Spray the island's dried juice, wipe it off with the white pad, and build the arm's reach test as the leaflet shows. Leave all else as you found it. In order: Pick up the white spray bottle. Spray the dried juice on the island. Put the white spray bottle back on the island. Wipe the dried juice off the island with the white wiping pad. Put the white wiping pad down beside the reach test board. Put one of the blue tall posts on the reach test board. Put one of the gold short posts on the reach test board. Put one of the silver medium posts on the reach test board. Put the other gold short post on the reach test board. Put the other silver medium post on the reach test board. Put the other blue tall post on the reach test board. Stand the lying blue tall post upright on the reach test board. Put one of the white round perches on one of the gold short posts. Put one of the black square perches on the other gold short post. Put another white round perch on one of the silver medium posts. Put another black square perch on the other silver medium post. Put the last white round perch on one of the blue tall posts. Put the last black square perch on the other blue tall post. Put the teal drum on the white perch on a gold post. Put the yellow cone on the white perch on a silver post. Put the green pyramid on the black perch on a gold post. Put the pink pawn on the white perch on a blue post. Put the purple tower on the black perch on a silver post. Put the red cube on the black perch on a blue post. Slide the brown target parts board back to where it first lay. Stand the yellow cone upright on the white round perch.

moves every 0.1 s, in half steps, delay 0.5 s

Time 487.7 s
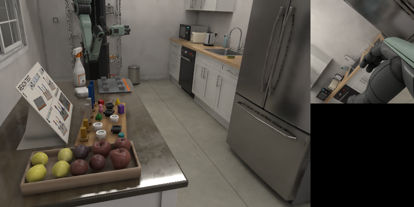C523 R438541737510500600600500490070t520511649i527600650m505600650r484601645e371604737

hold
hold
hold
hold
hold
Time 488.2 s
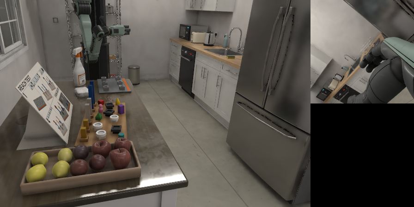C523 R438541737510500600600500490070t520511649i527600650m505600650r484601645e371604737

hold
R506478494t499500500i500501500m500501500r500501500
R516458482499504504500t499496500i500505500m500505500r500505500
R534456458498508508500t500493500i500508500m500508500r500508500
R552462437496512511500t500490500i500510500m500510500r500510500
R560474425497514516500t500489500i500511500m500511500r500510500
R560488418497516516500t500490500i500509500m500509500r500509500
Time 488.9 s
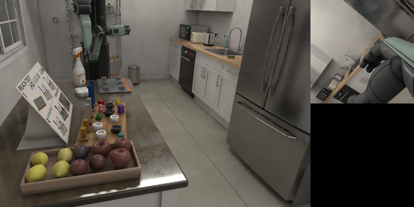C523 R438541737510500600600500490070t520511649i527600650m505600650r484601645e371604737

R557500413495520517500m500506500
R553508412494522519500
R548514410493522521500
R544520409493524523500
R538524407492526525500
